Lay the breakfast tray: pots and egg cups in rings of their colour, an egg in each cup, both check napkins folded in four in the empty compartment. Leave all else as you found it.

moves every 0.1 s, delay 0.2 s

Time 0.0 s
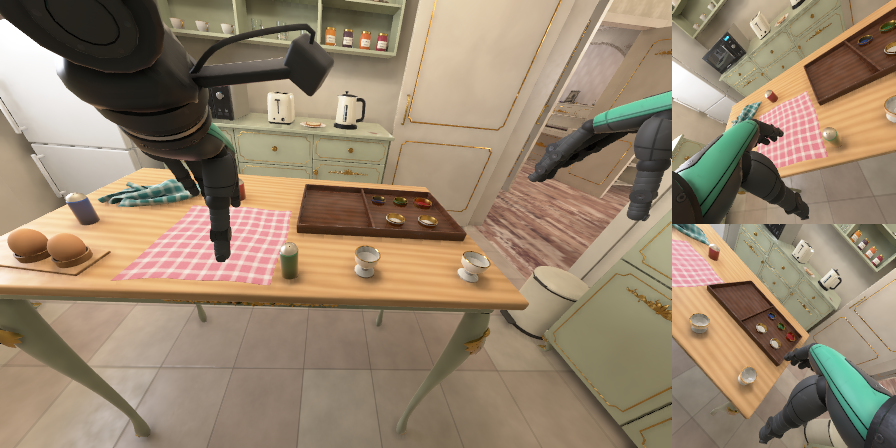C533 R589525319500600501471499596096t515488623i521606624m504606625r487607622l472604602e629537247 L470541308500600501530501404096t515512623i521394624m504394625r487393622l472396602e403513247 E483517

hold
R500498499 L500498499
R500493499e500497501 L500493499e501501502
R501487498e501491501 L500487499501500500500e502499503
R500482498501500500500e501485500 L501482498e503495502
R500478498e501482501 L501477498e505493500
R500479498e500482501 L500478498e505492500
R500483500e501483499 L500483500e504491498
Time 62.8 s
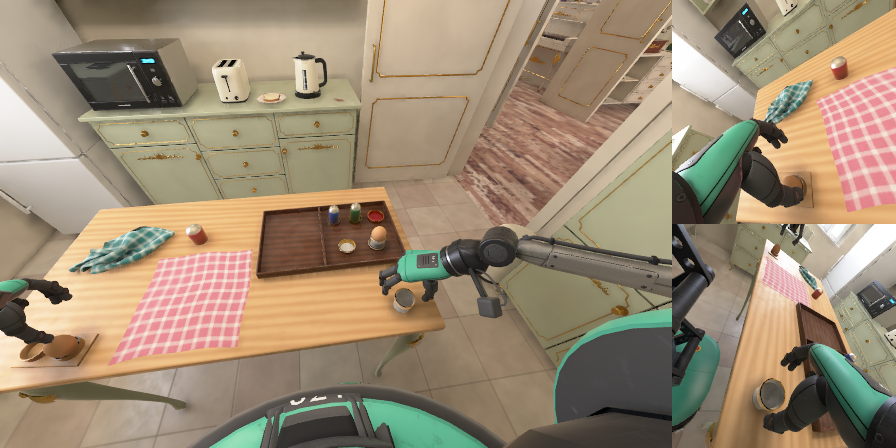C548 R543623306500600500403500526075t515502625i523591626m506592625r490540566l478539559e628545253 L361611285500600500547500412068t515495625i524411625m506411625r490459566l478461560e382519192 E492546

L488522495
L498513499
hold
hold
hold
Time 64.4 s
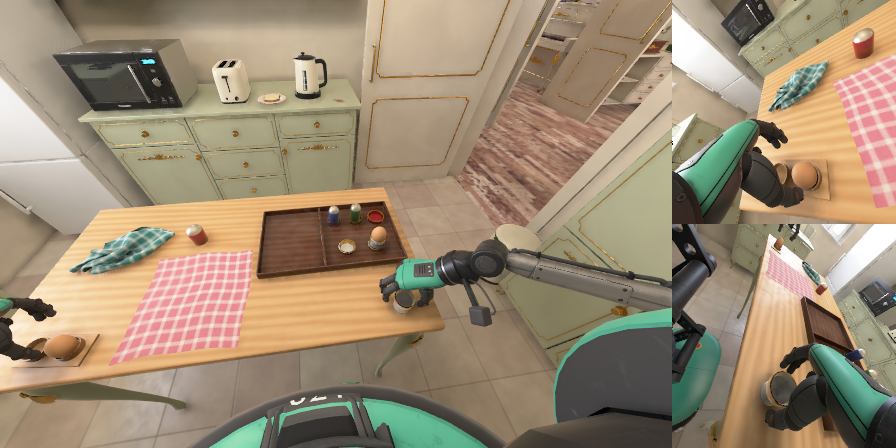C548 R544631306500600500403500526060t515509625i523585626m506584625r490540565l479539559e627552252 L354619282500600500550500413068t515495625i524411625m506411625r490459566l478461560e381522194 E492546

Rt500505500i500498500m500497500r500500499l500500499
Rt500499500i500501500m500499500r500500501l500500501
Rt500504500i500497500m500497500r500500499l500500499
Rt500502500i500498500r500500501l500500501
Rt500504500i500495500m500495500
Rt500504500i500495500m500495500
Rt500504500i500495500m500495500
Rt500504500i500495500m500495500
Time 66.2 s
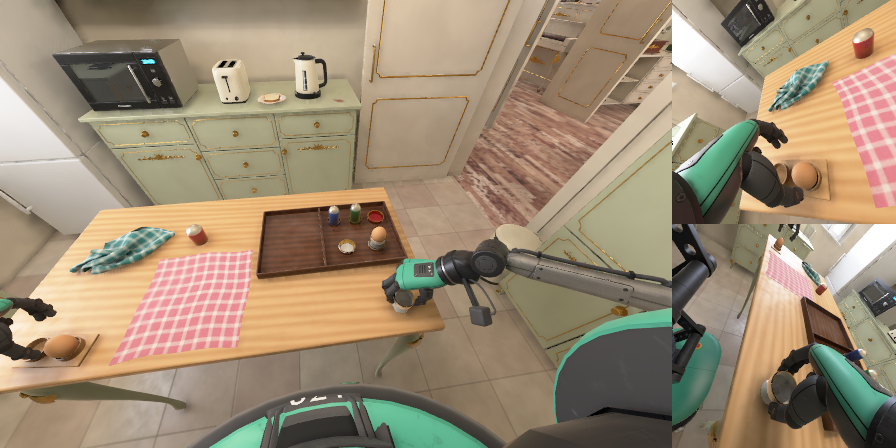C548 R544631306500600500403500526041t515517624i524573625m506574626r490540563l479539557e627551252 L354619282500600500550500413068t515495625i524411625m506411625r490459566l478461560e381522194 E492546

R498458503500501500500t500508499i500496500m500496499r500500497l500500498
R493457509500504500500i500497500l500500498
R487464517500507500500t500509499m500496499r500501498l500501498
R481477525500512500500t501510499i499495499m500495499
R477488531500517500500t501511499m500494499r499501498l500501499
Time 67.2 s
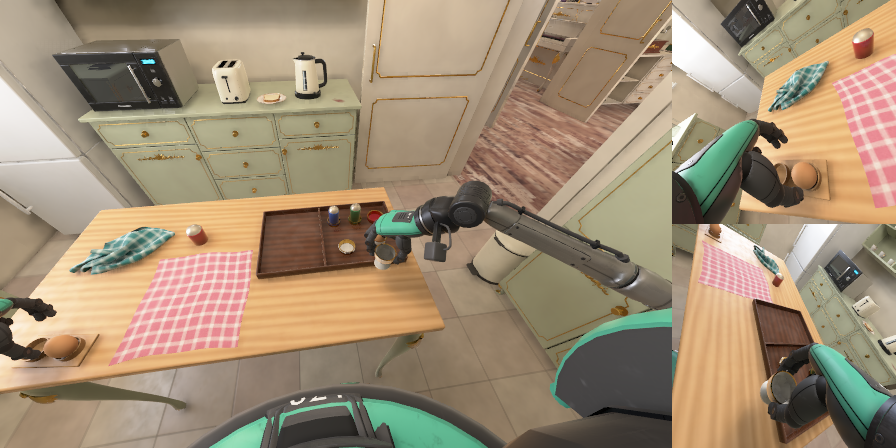C548 R528608327499600499419500559041t515517625i524573626m507573626r490542557l478542551e615570263 L354619282500600500550500413068t515495625i524411625m506411625r490459566l478461560e380522194 E492546

R471500538501519500500
R473501536501518500500
R475500534501517500500
R479500526501514499500
R486501518501510499500
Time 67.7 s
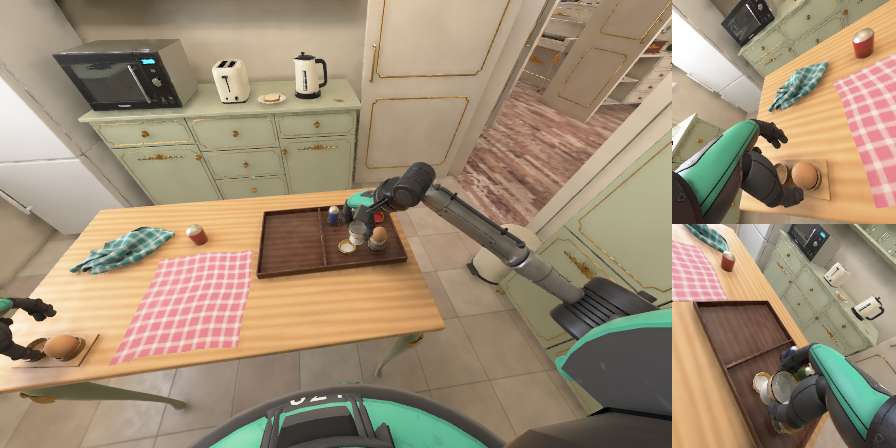C548 R515608344500600499440500580041t515517624i524573626m507573626r489542556l478542551e598581275 L354619282500600500550500413068t515495625i524411625m506411625r490459566l478461560e381522194 E492546

R493501509
Rt501509499i499496499r500501500
Rt501507499m500495498
Ri500497499r500500501
R500501500t500508499l501499501
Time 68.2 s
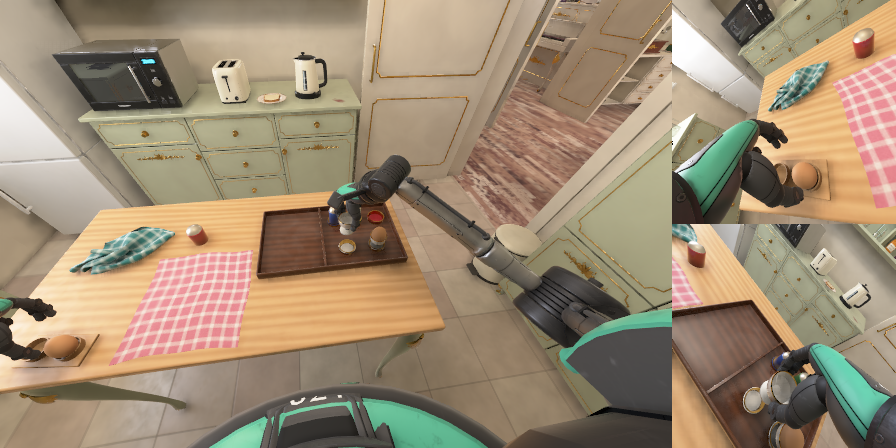C548 R510608351500600500450500586041t515517624i524573625m507573626r490543556l478542551e588583281 L354619282500600500550500413068t515495625i524411625m506411625r490459566l478461560e381522194 E492546

R501509500t500509499
R501519500t500510499i499496500
R503531500t500511499r500501499
R503537500m499495499l500501499
R502535499i499495499
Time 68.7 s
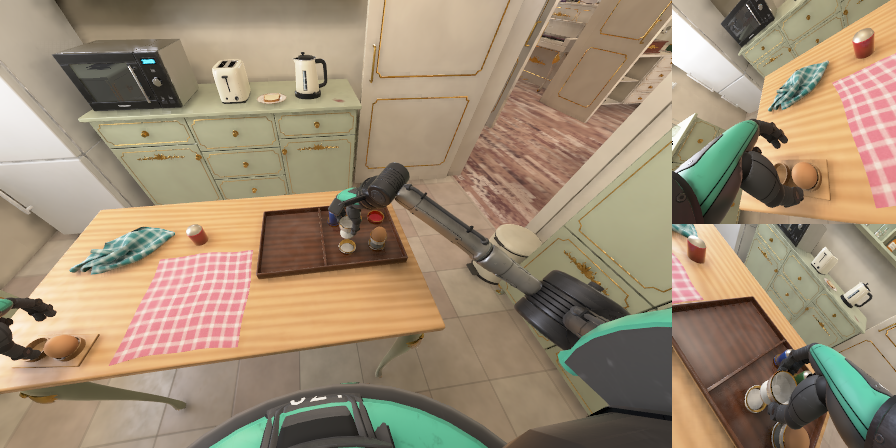C548 R511613351500600500450500586041t515517624i524573625m507573625r490542557l478541552e589584280 L354619282500600500550500413068t515495625i524411625m506411625r490459566l478461560e381522194 E492546

R500527499
R500520500t501508499i500496499
R500516500i500497499m500496499
R500510500t500508499r500500501l500499501
hold
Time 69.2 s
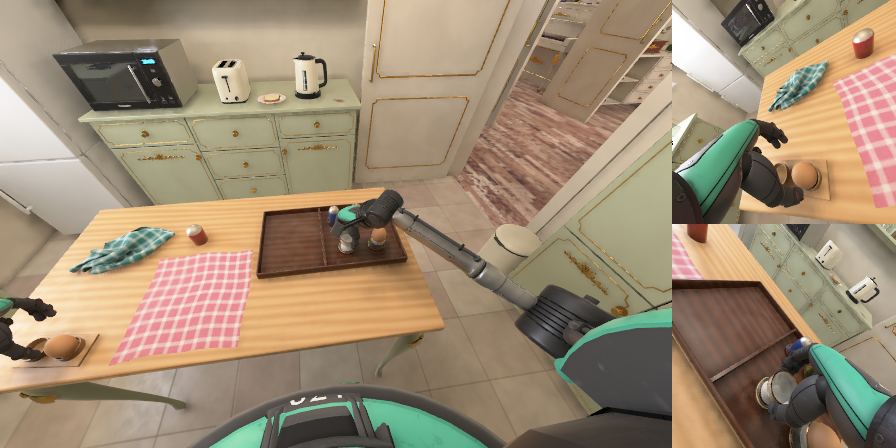C548 R511628351500600500450500586041t515517624i524573625m506573625r490543556l478542551e588587276 L354619282500600500550500413068t515495625i524411625m506411625r490459566l478461560e381522194 E492546

hold
Rt500510499i500496500m500495499
Rt500508499i500497500m500496499
Rt500503500i500499500m500499500
Rt500499500i500501500m500501500
Rt500499500i500502500m500502500
R501501500t500498500i500502500m500502500
Rt500497500i500503500m500503500
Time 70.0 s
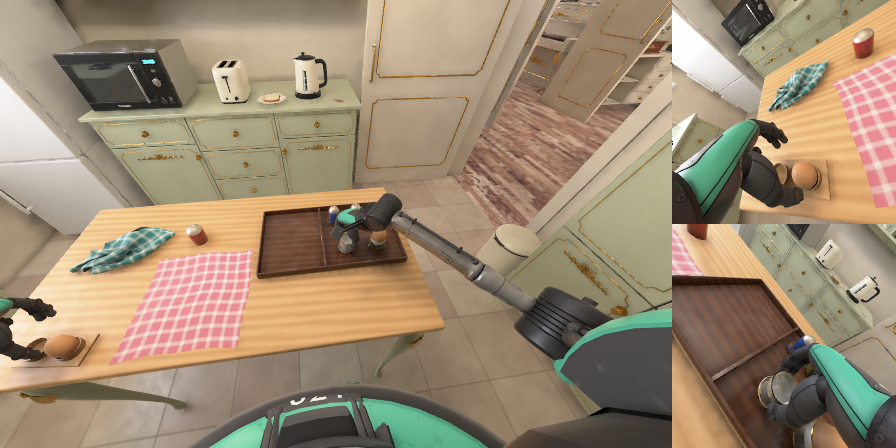C548 R511630351500600500450500586043t515515625i524574625m506574625r490543557l478541552e588588275 L354619282500600500550500413068t515495625i524411625m506411625r490459566l478461560e381522194 E492546

Rt500495500i500507500m500507500r500499501l500500501
Rt500490500i500512500m500512500r500498503
Rt500492500i500511500m500511500r500499503l501497503
Rt500495500r500497504l501498504
Rr500498504l501499503
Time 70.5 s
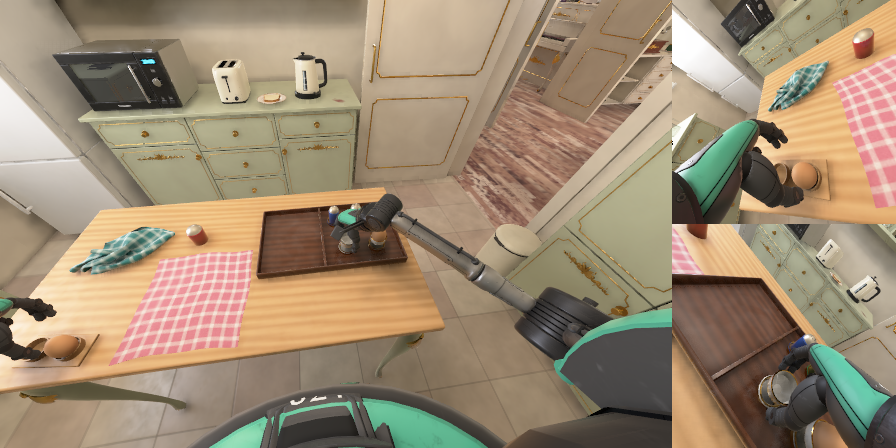C548 R511630351500600500450500586061t515508625i524584626m506584625r490542559l478541553e588588275 L354619282500600500550500413068t515495625i524411625m506411625r490459566l478461560e381522194 E492546

Rl501500502
R500499500r500500502l501500502
R500492500r500500502
R500482500l500500502
R500469500r500501502
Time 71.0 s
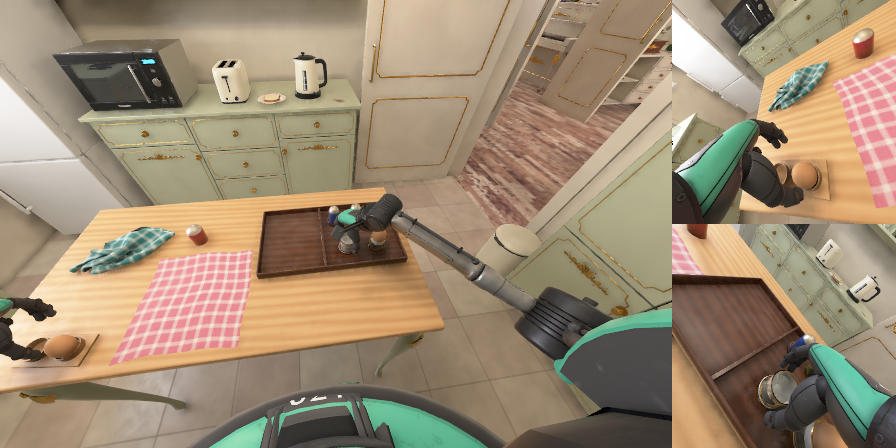C548 R511629351500600500450500586068t515505625i524588625m506589625r490539564l479539558e588588275 L354619282500600500550500413068t515495625i524411625m506411625r490459566l478461560e381522194 E492546

R502460500
R511457501500501500500l500500501
R522461502500502500500
R536474503500504500500
R547487503499505500500
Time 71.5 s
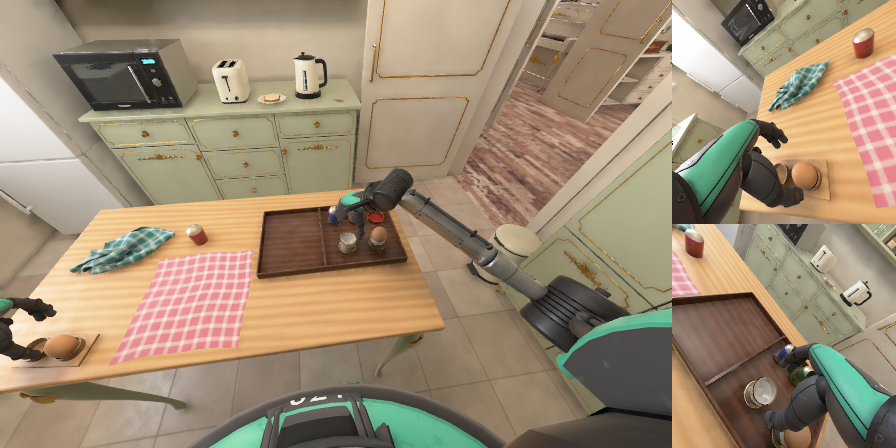C548 R516611351500600501451500587068t515505625i524588625m506589625r490540566l479539559e592583278 L354619282500600500550500413068t515495625i524411625m506411625r490459566l478461560e381522194 E492546

R552496503499505500500e535484483
R553498503500505500500
R553499503500506500500
R552498503500506500500
R552498503499505500500
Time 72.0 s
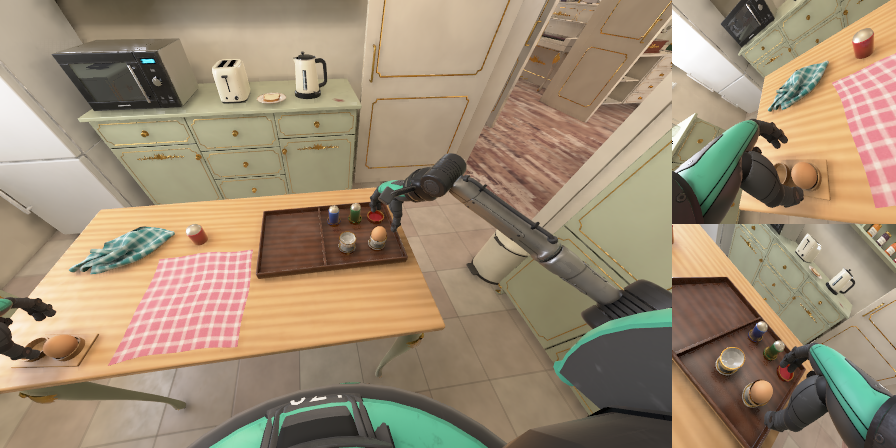C548 R541607353500600501459499591068t515505625i524588625m506589625r490540566l478539560e608575269 L354619282500600500550500413068t515495625i524411625m506411625r490459566l478461560e381522193 E492546

R551498503499505500500
R550498503500505500500
R546498503500505499500
R536498502500504499500
R524499502
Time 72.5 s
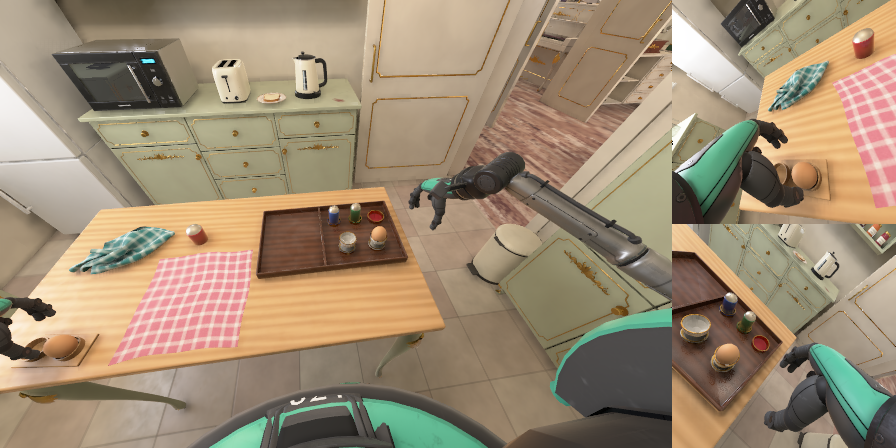C548 R564606354499600500467500594068t515505625i524588625m506589625r490540566l478539560e618566261 L354619282500600500550500413068t515495625i524411625m506411625r490459566l478461560e381522193 E492546

R512500501500501500500
hold
R500499500
hold
L500501500
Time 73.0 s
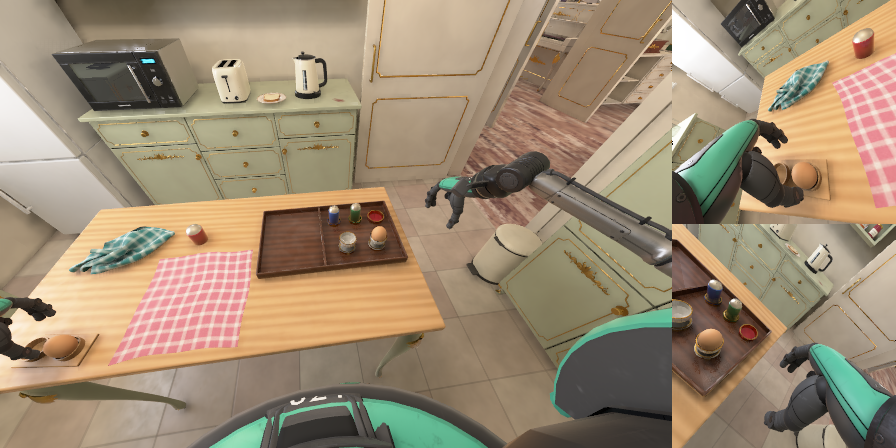C548 R573605355500600500470500595068t515505625i524588625m506589625r490540566l478539560e622560258 L354619282500600500550500413068t515495625i524411625m506411625r490459566l478461560e381522193 E492546

L501506498
L501513496t500499500i500503500m500503500
L501519495t500496500i500505500m500505500
L501522495
L502521497
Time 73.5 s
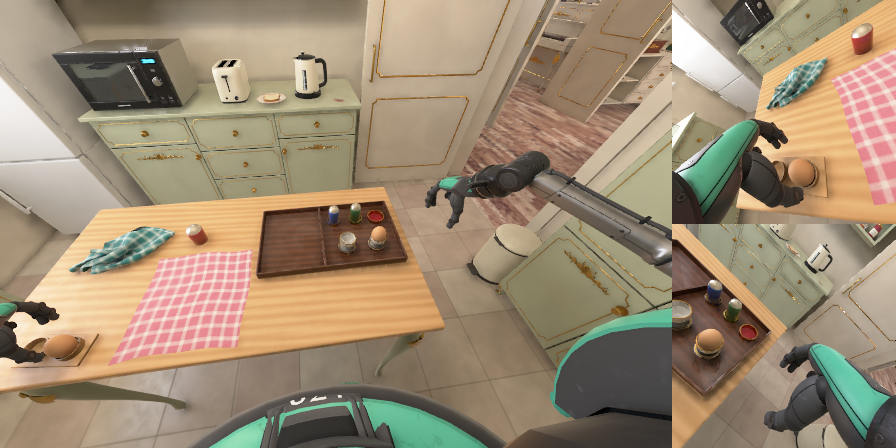C548 R573605355500600500470500595068t515505625i524588625m506589625r490540566l478539560e622560258 L354622281500600500550500413066t515494625i524413625m506413625r490459566l478461560e380523194 E492546

L500517499t500498500i500502500m500502500r500500499l501500499
L500510500t500494500i500504500m500504499r500500497l501500497
L500503500t500501500i500501500m500501500r500501500l501500500
Lt500501500i500499500m500499500r500500501l500500501
Lt500499499i500502500m500502500
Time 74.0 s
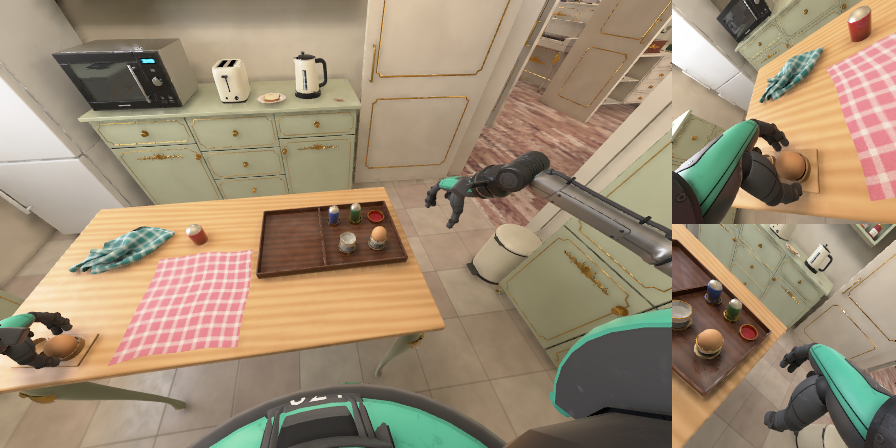C548 R573605355500600500470500595068t515505625i524588625m506589625r490540566l478539560e622560258 L354631280500600500550500413055t515488625i524418625m506418625r490459564l479461558e379527196 E492546

Lt500497500i500502500m500502500
Lt500493500i500504500m500504500r500500497l500500498
Lt500499500i500501500m501500500r500501500l501500500
Lt500496500i500503500m500502500r500500499l501500499
Lt500499500m500502500r500500502l500500501
Lt500496500i500505500m500505500
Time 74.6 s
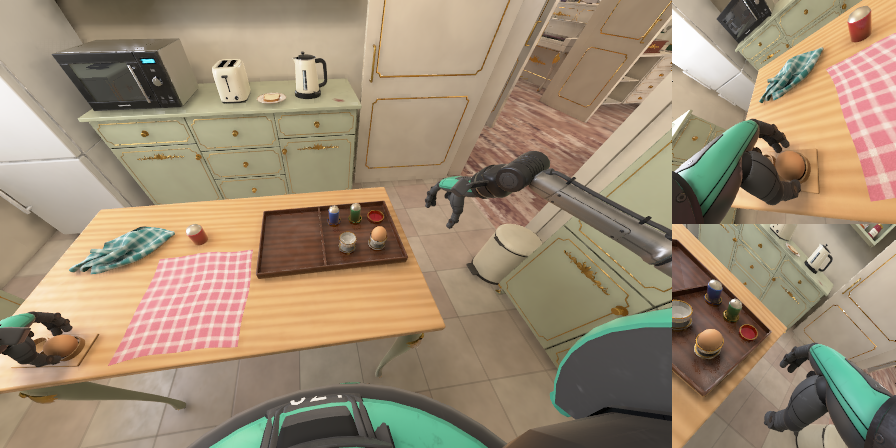C548 R573605355500600500470500595068t515505625i524588625m506589625r490540566l478539560e622560258 L354631280500600500550500413050t515485624i524421625m507420625r490460565l479461559e379527196 E492546

Lt500496500i500505500m500505500r500500501
Lt500496500i500505500m500505500
Lt500496500i500505500m500505500
Lt500496500i500505500m500505500
Lt500495500i500505500m500505500
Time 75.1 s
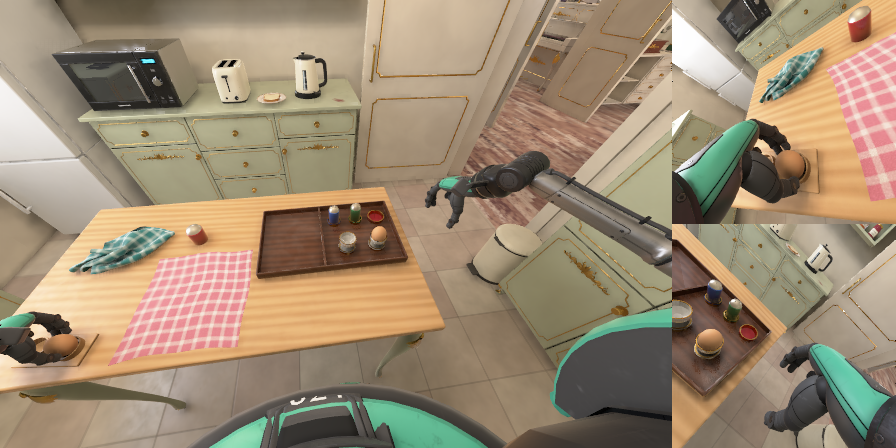C548 R573605355500600500470500595068t515505625i524588625m506589625r490540566l478539560e622560258 L354631280500600500550500413038t515481625i524427625m506427625r490460566l478461560e379527196 E492546

Lt500501500i500499500m500505500
Lt500497500i500501500m500501500
Lt500492498i499504499m500502499r500500498l501500498
Lm500501499r500500497
L500499500m500503499r500500497l501500497
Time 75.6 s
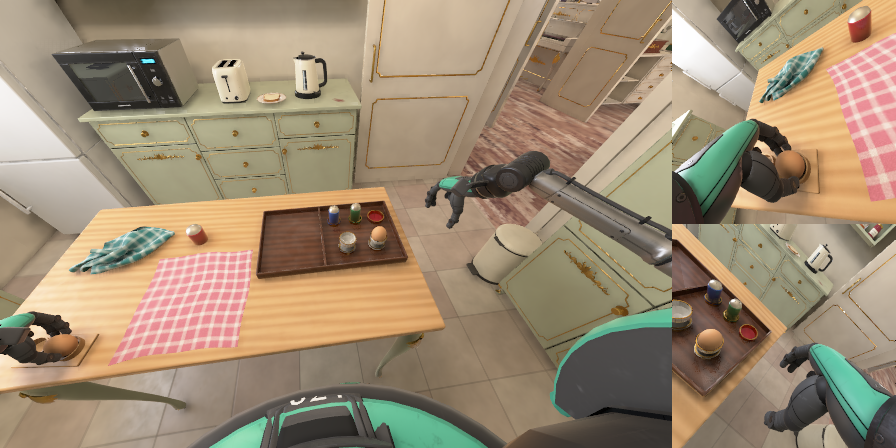C548 R573605355500600500470500595068t515505625i524588625m506589625r490540566l478539560e622560258 L354631280500600500550500413035t515480625i524430626m506431626r490460566l478461560e379527196 E492546

L500491500r500500497
L500481500r500500497l500500498
L500466500t501493499l500499498
L502455500r500499498
L509450503l500499498
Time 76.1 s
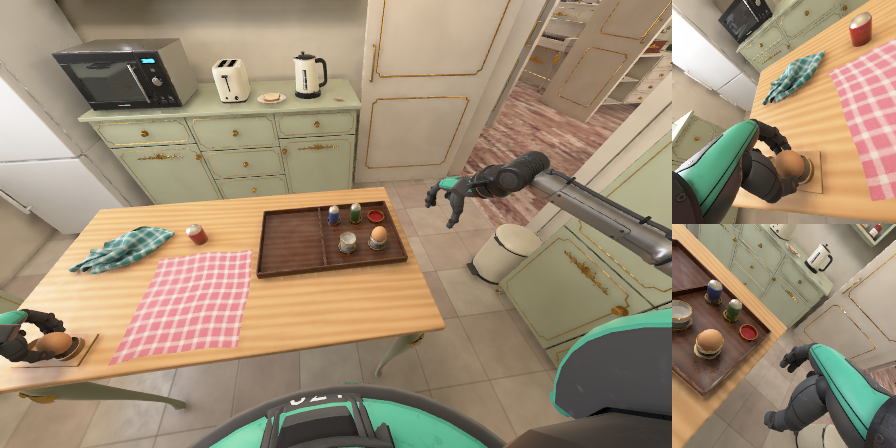C548 R573605355500600500470500595068t515505625i524588625m506589625r490540566l478539560e622560258 L354624280500600500550500413033t515479624i524430625m506431625r490460561l479461555e380523194 E492546

L518453508500502499500t501492499i500505499m500504499r500499498e511481487
L532467515500505499500t501491499l500499498
R500500500 L544481520500508500500r500499498
L551493523500510500500
L552498524500510500500
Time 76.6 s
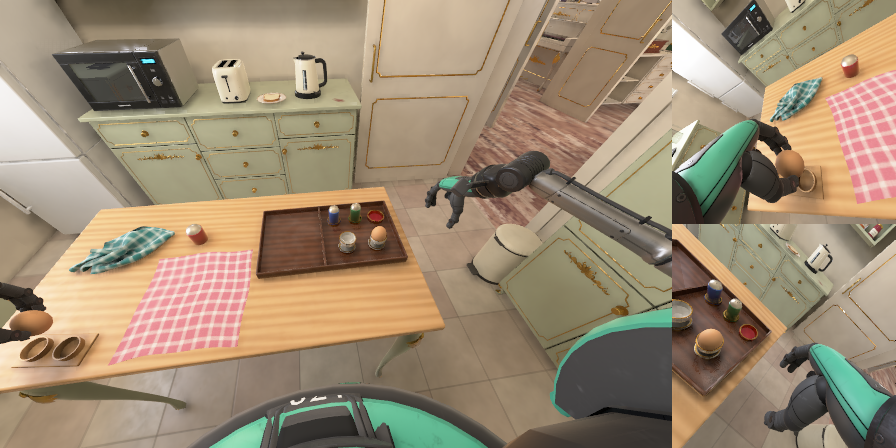C548 R573605355500600500470500595068t515505625i524588625m506589625r490540566l478539560e622560258 L364605284500600500546501411033t515479624i524430625m506431625r490459559l478459553e384515189 E492546

L552500524500509499500
L552499524500508499500
L552499523500509499500
L552499523500509500500
L552500523500509500500
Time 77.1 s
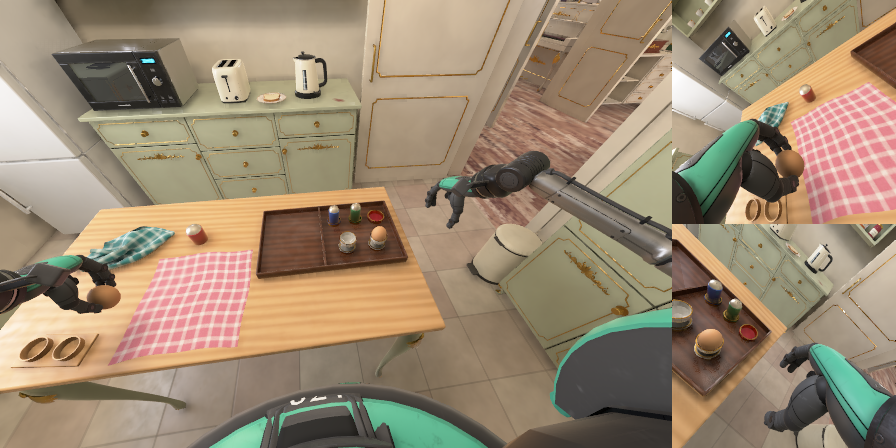C548 R573605355500600500470500595068t515505625i524588625m506589625r490540566l478539560e622560258 L390604296500600500531500405033t515479625i524430625m507431625r490458558l478459552e380521196 E492546

L552500524500509500500
L552500524500509500500
L553499523500509500500
L553499523501509499500
L552499523501509499500e505527548
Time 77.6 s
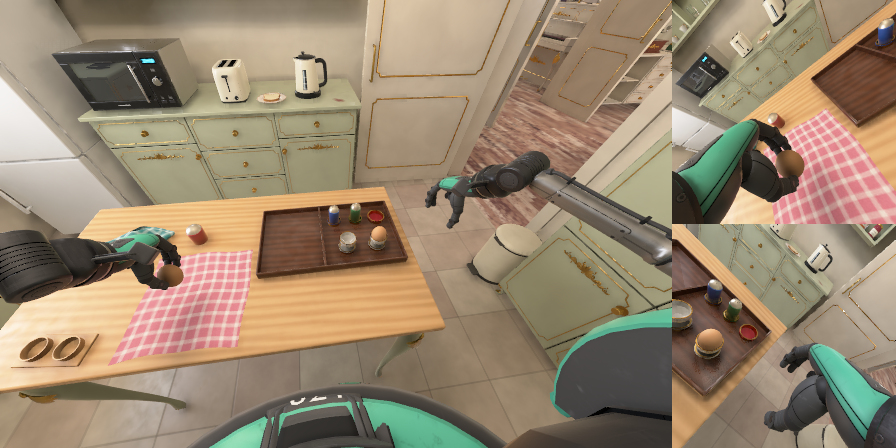C548 R573605355500600500470500595068t515505625i524588625m506589625r490540566l478539560e622560258 L417604308500600500516500401033t515479625i524430625m507431625r490458558l478459552e375533213 E492546

L551499524500509500500
L552499524500509500500
L552500523500508500500
L552499523501508500500
L552499523501509500500e526518548
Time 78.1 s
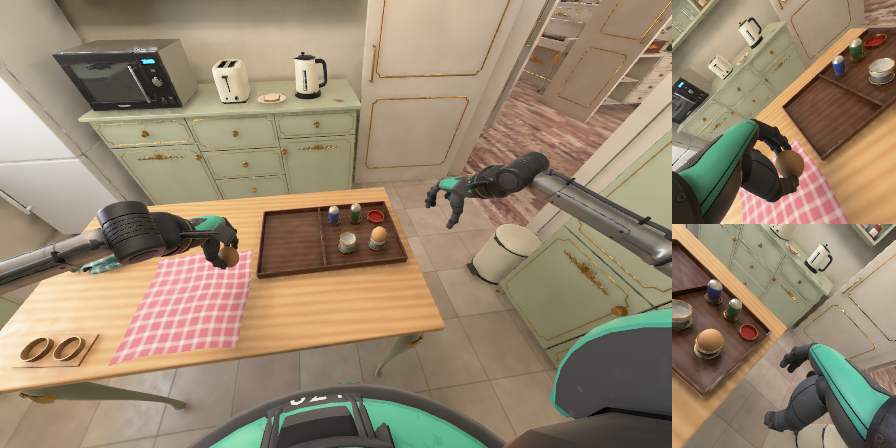C548 R573606355500600500470500595068t515505625i524588625m506589625r490540566l478539560e622560258 L446604322500600500499500400033t515479625i524430625m507431625r490458558l478459552e380550243 E492546

L552500523501509500500e529514546
L552499523500509500500e532512543
L552499523500509499500e535510540
L553499523501509499500e537508537
L552500523501509499500e539507534
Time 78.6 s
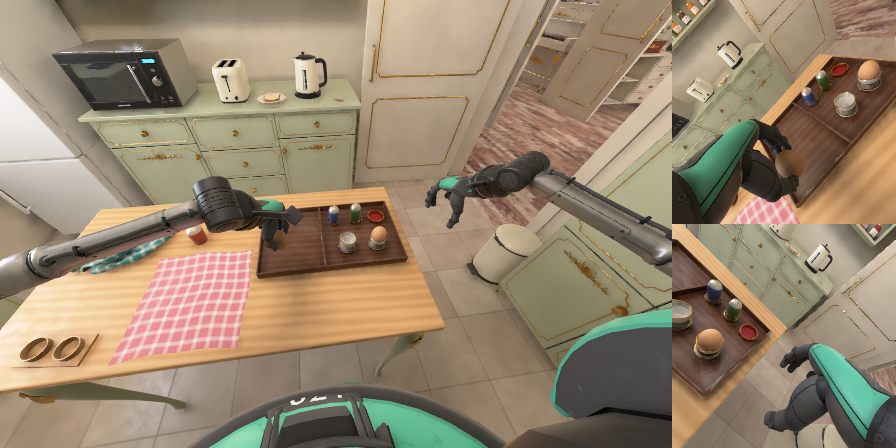C548 R573605355500600500470500595068t515505625i524588625m506589625r490540566l478539560e622560258 L470604333500600499485499401033t515479625i524430625m507431625r490458558l478459552e391557262 E492546

L552499523501509500500e541504532
L551499523501508500500e543502529
L550499522501508499500e543500525
L546499521501508499500
L536500516501506499500
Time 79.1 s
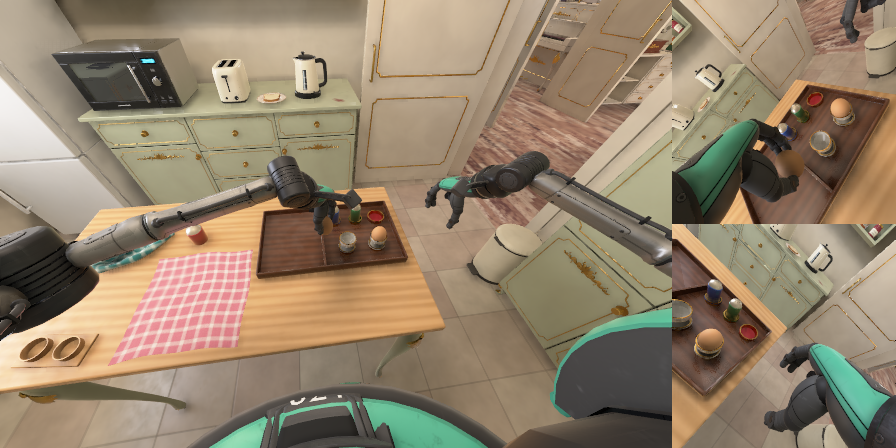C548 R573605355500600500470500595068t515505625i524588625m506589625r490540566l478539560e622560258 L497604345499600500470500405033t515479625i524430625m507431625r490458558l478459552e412559280 E492546

L524500511500504499500
L512499506
hold
L499500500501500500500
hold
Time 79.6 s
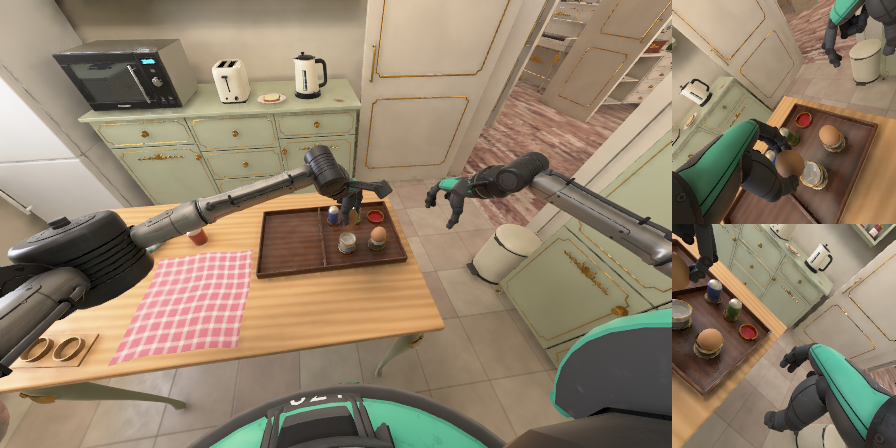C548 R573606355500600500470500595068t515505625i524588625m506589625r490540566l478539560e622560258 L511604352500600499462500408033t515479625i524430625m507431625r490458558l478459552e427559287 E492546

L500501500
L500508500
L500518501
L499529501
L499534501
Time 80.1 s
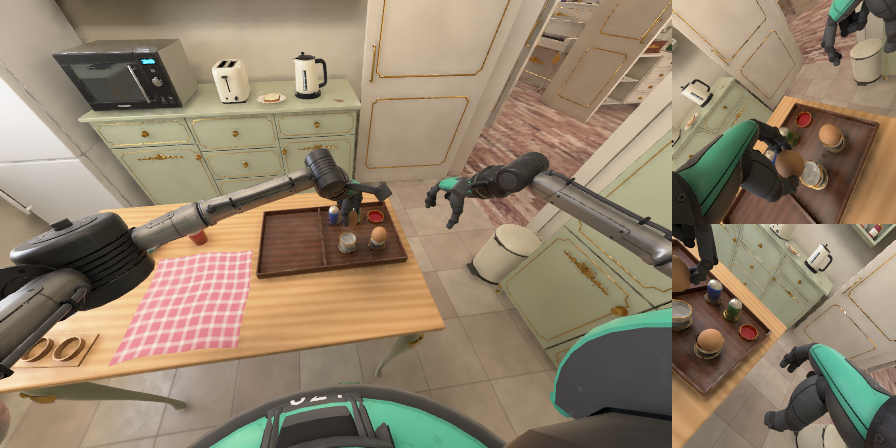C548 R573606355500600500470500595068t515505625i524588625m506589625r490540566l478539560e622560258 L510608352500600500462500408033t515479625i524430625m507431625r490458558l478459552e427561286 E492546

L499531501
L500524500e503507498
L500519500
L500515500
L500510500
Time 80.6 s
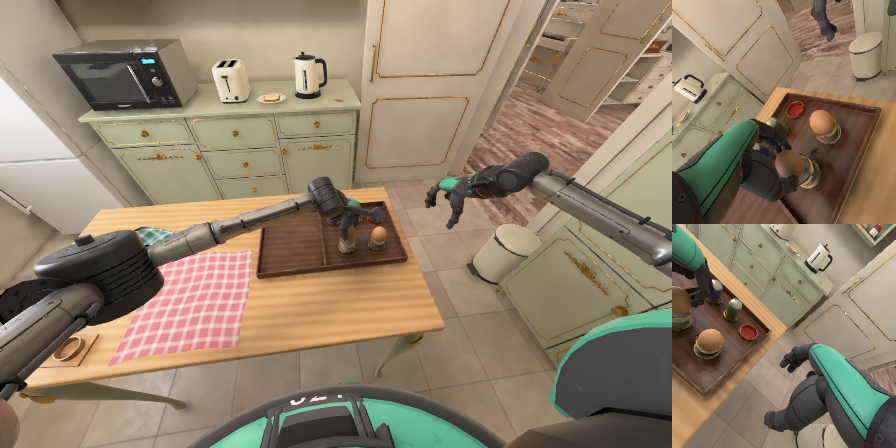C548 R573606355500600500470500595068t515505625i524588625m506589625r490540566l478539560e622560258 L510622352500600500462500408033t515479625i524430625m507431625r490458558l478459552e429566284 E492546

hold
hold
hold
R492500499 Lt501496499i499502499m500502499
R483500498 Lt500501500i500501500m500501500
R472500496 Li500499500m500499500
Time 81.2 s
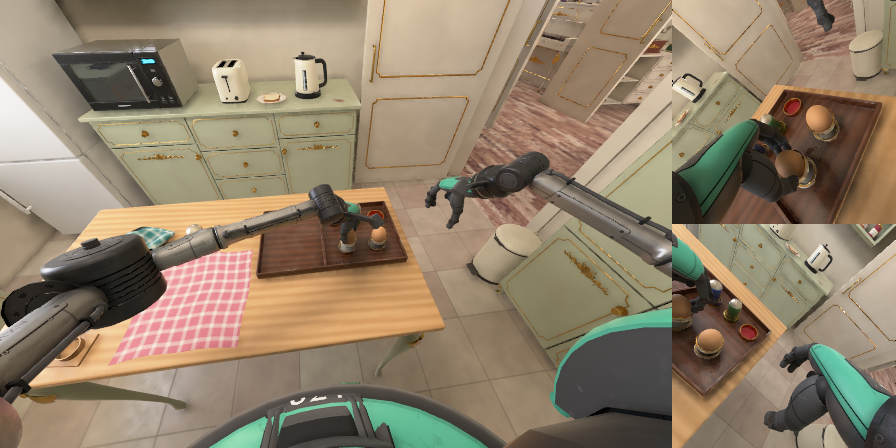C548 R573606355500600500470500595068t515505625i524588625m506589625r490540566l478539560e622560258 L510624352500600500462500408033t515479625i524430625m507431625r490458558l478459552e429567284 E492546

R467499495 Lt500501500i500498500m500498500
R469499495 Lt500501500i500497500m500497500
R477499497 Lt500502500i500497500m500496500
R487500499 Lt500507500i500492500m500491500r500500502l500501502
L500498500t500512500i500487500m500487500l501502503
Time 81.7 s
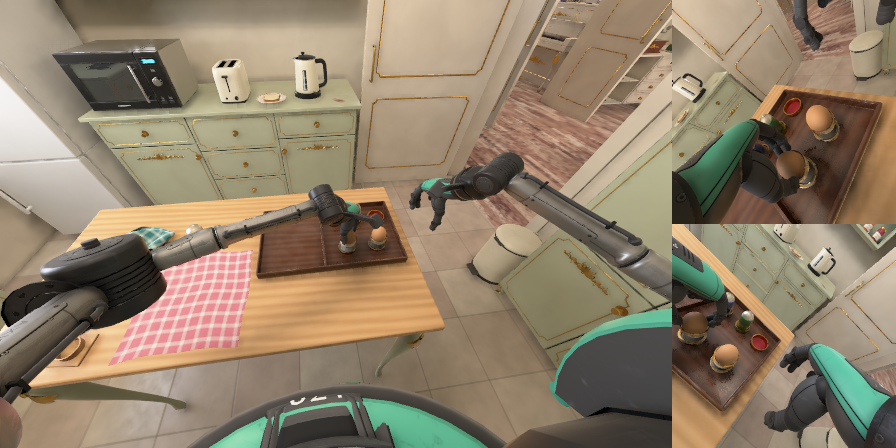C548 R559606353500600500470500595068t515505625i524588625m506589625r490540566l478539560e617567262 L510624352500600500462500408038t515482625i524428625m507428625r490458558l478459552e429567284 E492546

L500491500t500509500r500501506l501502503
L499481499i500494500l501502503
L497468499r500501505l500500502
L491460499r500500502l500500502
L476465496500498500500t500499500r500500502e476484499
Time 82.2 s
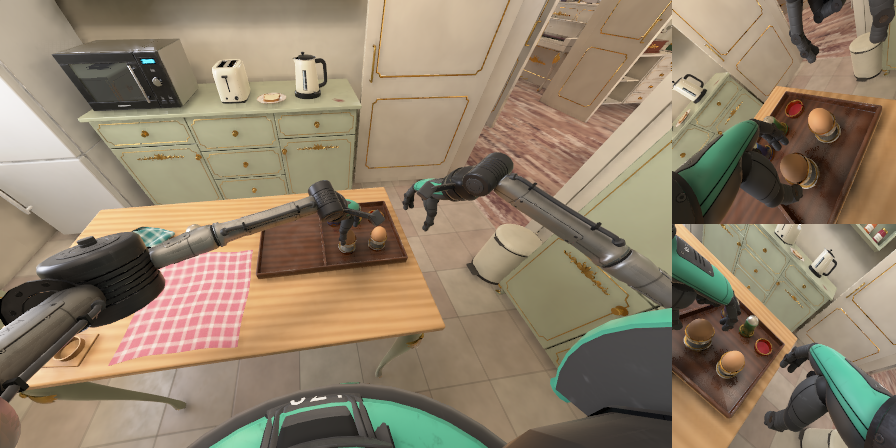C548 R557606353500600500470500595068t515505625i524588625m506589625r490540566l478539560e616568263 L510619352500600500462500408062t515492625i524415625m507415625r490459564l479462557e428565285 E492546

L461477493500495500500t500499500l500500502
L450489491499494500500
L446495490499494500500
L445499490499494500500
L445500490500494500500e461494473
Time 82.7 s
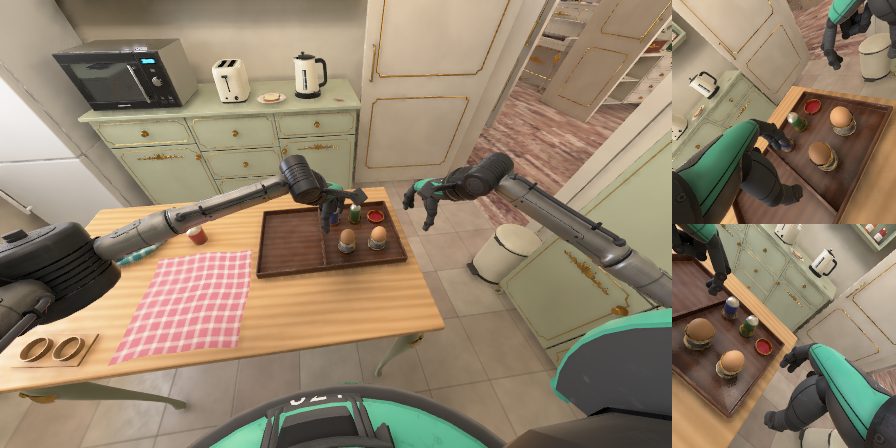C548 R557606353500600500470500595068t515505625i524588625m506589625r490540566l478539560e616568263 L494606349500600501468501405062t515492625i524415625m507415625r490460566l479461559e411560279 E492546

L446501490499494501500e463491472
L446500490499494501500
L446499490499494500500
L446499491500494500500
L446499490500495500500
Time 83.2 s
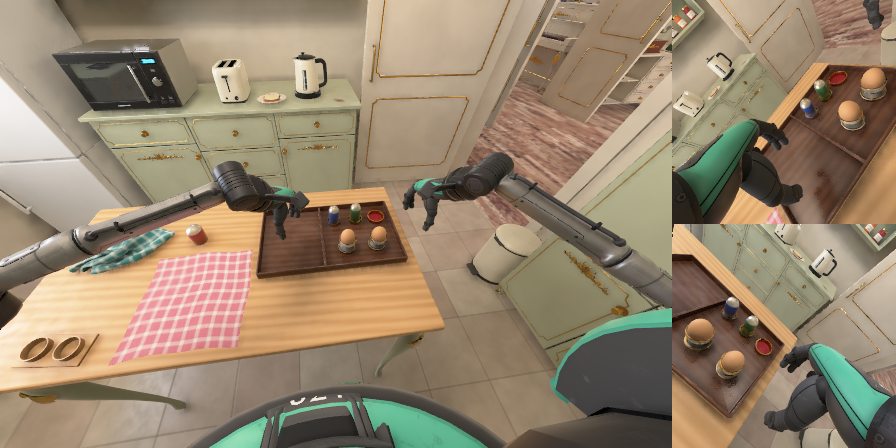C548 R557606353500600500470500595068t515505625i524588625m506589625r490540566l478539560e616568263 L466606344500600500478500402062t515492625i524415625m507415625r490460566l479461559e392556264 E492546

L446499490500495500500
L446499490499494500500
L447500491499494501500e482484469
L448499492500494501500e485484470
L452499492500495500500e488485472
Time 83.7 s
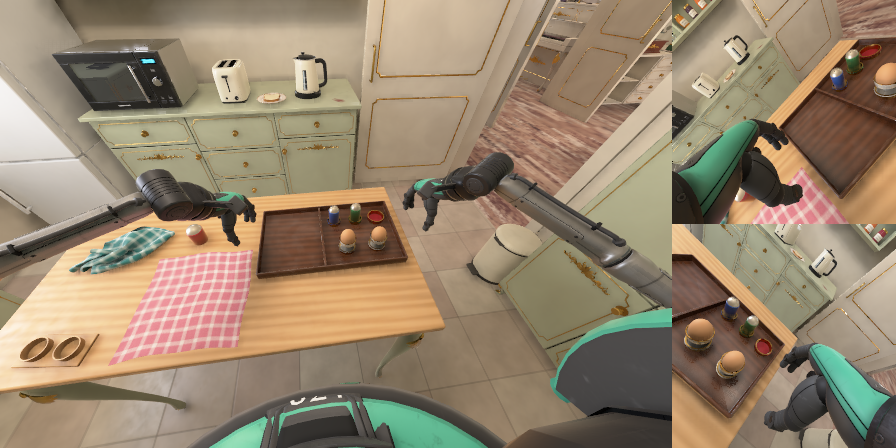C548 R557606353500600500470500595068t515505625i524588625m506589625r490540566l478539560e616568263 L441606339501600500487500401062t515492625i524415625m507415625r490460566l479461559e382552250 E492546

L462500493500496500500
R500500499 L474499495500497500500
L487500497
hold
L500500500
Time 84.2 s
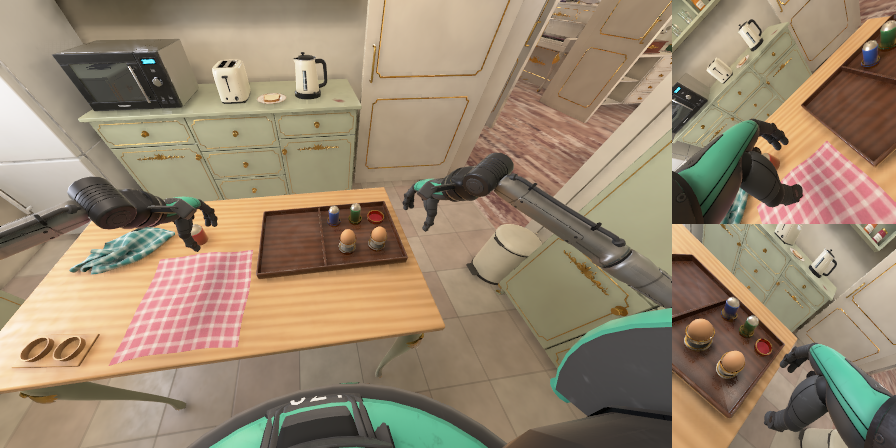C548 R557606353500600500470500595068t515505625i524588625m506589625r490540566l478539560e616568263 L419605335500600501495501400062t515492625i524415625m507415625r490460566l479461559e377545237 E492546

hold
hold
B500505500
B501514500
L498500500 B502525500
B503534500
